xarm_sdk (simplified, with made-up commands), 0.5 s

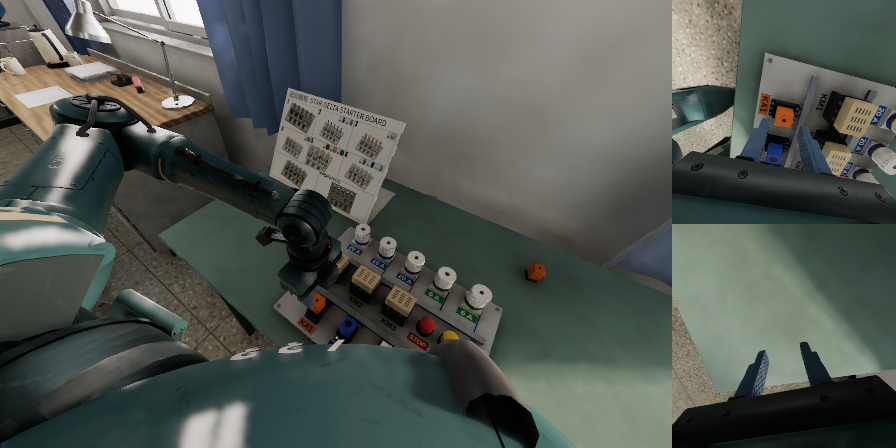R 329 -432 162, 0 3 -100, 99 -15 0, 44. L 299 169 103, 0 -1 -100, 98 -20 1, 40. Base. Head 25 47. Camera 101 34 552, 62 29 -73, 42 -91 0
right.set_servo_cartesian([329.2, -431.5, 162.2, -179.9, -1.5, 81.4])
right.set_gripper_position(341)
left.set_servo_cartesian([298.7, 169.0, 103.4, 179.7, 0.3, 78.3])
left.set_gripper_position(307)
base.move(0.0, 0.0, 0.0)
head.move(24.9, 47.0)

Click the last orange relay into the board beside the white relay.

right.set_servo_cartesian([441.2, -367.5, 133.6, -180.0, -4.9, 49.6])
left.set_servo_cartesian([298.1, 218.4, 187.7, 179.5, 0.3, 78.0])
base.move(0.0, 0.1, 0.0)
